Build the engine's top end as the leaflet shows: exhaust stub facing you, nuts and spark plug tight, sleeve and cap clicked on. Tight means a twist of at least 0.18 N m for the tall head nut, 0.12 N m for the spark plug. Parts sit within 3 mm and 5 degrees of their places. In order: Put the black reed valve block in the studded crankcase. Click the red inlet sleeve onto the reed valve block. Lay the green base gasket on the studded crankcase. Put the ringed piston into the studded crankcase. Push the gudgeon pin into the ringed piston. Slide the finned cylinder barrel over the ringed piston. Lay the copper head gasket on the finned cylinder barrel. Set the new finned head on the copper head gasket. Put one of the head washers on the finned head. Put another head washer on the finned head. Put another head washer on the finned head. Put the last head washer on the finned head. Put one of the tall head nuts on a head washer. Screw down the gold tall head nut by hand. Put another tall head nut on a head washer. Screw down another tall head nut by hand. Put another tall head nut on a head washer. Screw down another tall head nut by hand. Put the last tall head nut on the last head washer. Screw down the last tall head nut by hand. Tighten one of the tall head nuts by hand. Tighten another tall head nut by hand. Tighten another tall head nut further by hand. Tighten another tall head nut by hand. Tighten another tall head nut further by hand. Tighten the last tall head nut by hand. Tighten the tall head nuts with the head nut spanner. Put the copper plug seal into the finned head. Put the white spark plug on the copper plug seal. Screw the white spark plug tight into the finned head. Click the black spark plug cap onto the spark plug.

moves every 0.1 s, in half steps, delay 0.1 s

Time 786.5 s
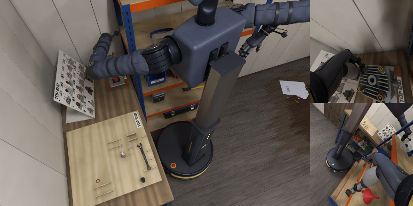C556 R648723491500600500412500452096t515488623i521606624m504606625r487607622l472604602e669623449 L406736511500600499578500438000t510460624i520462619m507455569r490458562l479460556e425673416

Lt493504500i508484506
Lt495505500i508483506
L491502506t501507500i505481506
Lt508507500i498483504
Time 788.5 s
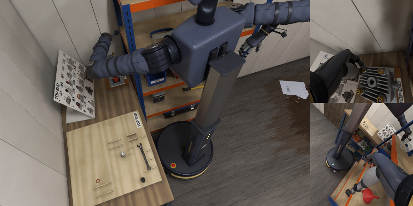C556 R648723491500600500412500453096t515488623i521606624m504606625r487607622l472604602e669623448 L405736513500600500578500438000t501458622i520451624m507455569r490458562l479460556e425674417

Lt503503502i507496501
Lt500504501i505495501
Lt501506500i501494500
Lt505507500i496494500
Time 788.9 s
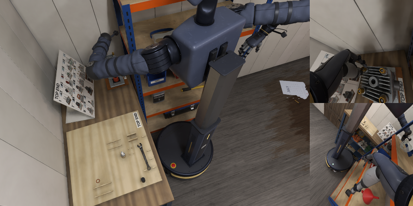C556 R647723491500600500412500452096t515488623i521606624m504606625r487607622l472604602e669623449 L404736512500600500578500438000t503462624i527446625m507455569r490458562l479460556e425673417

Lt509507500i492494500
Lt509505500i492496500
Lt500499500i500499500m500500501
Lt503500500i497498501m500501504r500500502l500500502
